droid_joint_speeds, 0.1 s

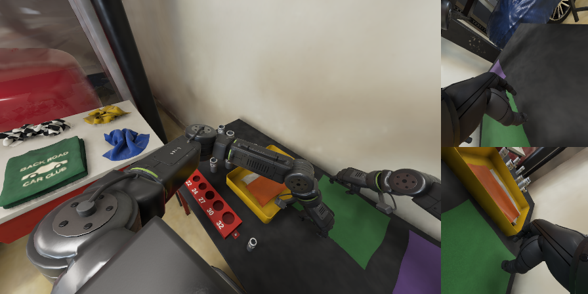R joints 83 38 -99 75 107 -39 -52, 630 -141 103, 25 -7 -97, 27 96 0, 27, tips 12 11 104, 13 67 105, 5 36 62, -8 34 56, -18 32 50. L joints 73 22 -90 103 82 -50 -31, 418 -84 102, 16 -5 -99, 26 96 -1, 27, tips 12 -12 105, 13 -66 106, 6 -37 62, -8 -34 56, -18 -33 50. Torso joints 676. Base. Head 36 44. Camera 121 48 600, 58 43 -69, 59 -81 0

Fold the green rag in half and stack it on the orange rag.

[-0.04, -0.03, 0.09, -0.20, 0.12, -0.10, -0.22, 0.66, 0.000, 0.000, 0.000, 0.000, 0.000, 0.000, 0.000, 0.000, 0.000, 0.000, 0.000, 0.000, 0.000, 0.000, 0.000, 0.01, -0.11, 0.03, -0.16, 0.07, -0.02, -0.07, 0.65, -0.001, 0.013, 0.000, 0.000, -0.013, 0.000, 0.000, 0.000, 0.000, 0.000, 0.000, 0.000, 0.000, 0.000, 0.000, 0.000, 0.000, 0.000, 0.00, 0.00, 0.00]
